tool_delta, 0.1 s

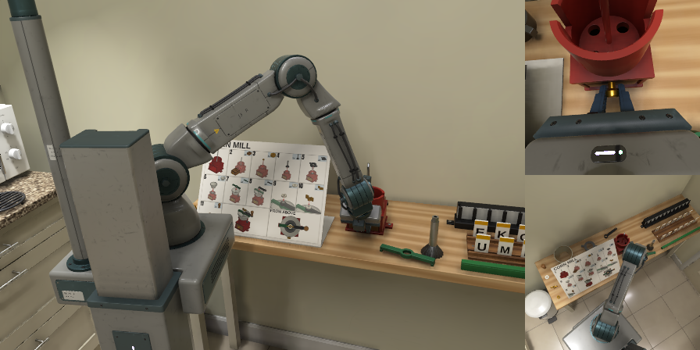R 260 703 1192, 20 80 56, 94 0 -34, 21. Base. Camera 727, -3 39 92, 100 6 0

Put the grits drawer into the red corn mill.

R500501500500500500523 B500500500
